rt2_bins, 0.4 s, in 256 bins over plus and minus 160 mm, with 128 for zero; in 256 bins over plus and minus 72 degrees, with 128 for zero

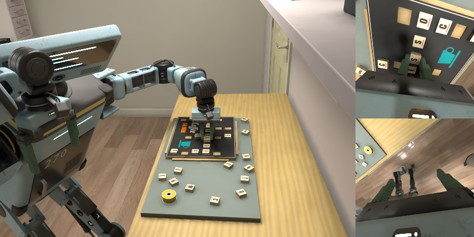R 367 -227 1135, 0 0 -100, 0 -100 0, 110. L 454 418 858, 1 -1 -100, -94 -34 -1, 26. Base. Camera 929 -628 1505, -45 78 -44, 88 47 -7

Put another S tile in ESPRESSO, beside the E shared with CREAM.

0 128 128 128 128 128 128 0 128 129 126 127 128 128 255 128 128 128
